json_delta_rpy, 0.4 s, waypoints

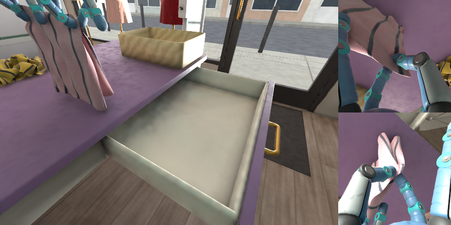R 494 56 992, -1 0 -100, -57 82 1, 0, tips 0 -6 121, 84 0 118, 0 7 120, -76 0 122. L 588 165 997, 0 1 -100, -57 82 0, 0, tips 0 6 121, 75 0 122, 0 -7 121, -76 0 121. Base. Head -15 38. Camera 161 -22 1025, 76 -20 -62, -26 -97 0

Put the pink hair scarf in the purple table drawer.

{"right": {"position": {"x": 10.0, "y": -33.8, "z": 7.4}, "rotation": {"roll": 0.1, "pitch": 0.0, "yaw": 13.3}, "thumb": {"thumb_x": 0.0, "thumb_y": 17.6, "thumb_z": -12.5}, "index": {"index_x": 1.4, "index_y": 0.0, "index_z": -0.8}, "middle": {"middle_x": 0.0, "middle_y": -25.0, "middle_z": -20.5}, "ring": {"ring_x": 0.1, "ring_y": 0.0, "ring_z": 0.1}}, "left": {"position": {"x": -19.0, "y": -22.7, "z": 6.5}, "rotation": {"roll": 0.0, "pitch": 0.0, "yaw": 12.7}, "thumb": {"thumb_x": 0.0, "thumb_y": -19.0, "thumb_z": -14.1}, "index": {"index_x": 0.1, "index_y": 0.0, "index_z": -0.1}, "middle": {"middle_x": 0.0, "middle_y": 28.0, "middle_z": -22.8}, "ring": {"ring_x": 0.3, "ring_y": 0.0, "ring_z": 0.1}}}
